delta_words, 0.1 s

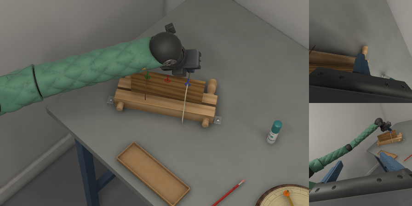R 79 955 260, -44 18 88, 86 37 36, 110. L 146 1209 938, 40 84 35, 91 -36 -19, 0. Camera 2165, 3 83 56, 100 -3 0

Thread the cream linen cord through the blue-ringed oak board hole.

R right 0 L right 5 down 9 away 27 tipaway 2 ccw 1 open 2
